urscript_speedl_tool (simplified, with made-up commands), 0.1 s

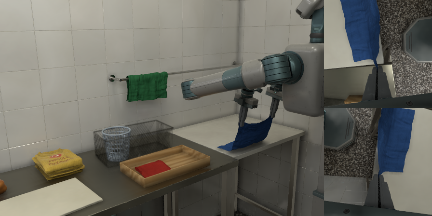R 656 516 1862, -11 98 15, -58 -19 79, 2. L 430 517 1705, -11 98 15, 57 19 -80, 2. Base. Camera 710, -1 24 97, 100 2 0

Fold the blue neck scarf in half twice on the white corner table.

right: speedl(in_tool([-0.005, 0.039, 0.068, 0.31, -0.01, 0.00]), a=5)
right: rq_move(255)
left: speedl(in_tool([-0.003, -0.028, 0.062, -0.32, 0.02, 0.00]), a=5)
left: rq_move(255)
set_base([0.000, 0.000, 0.00])
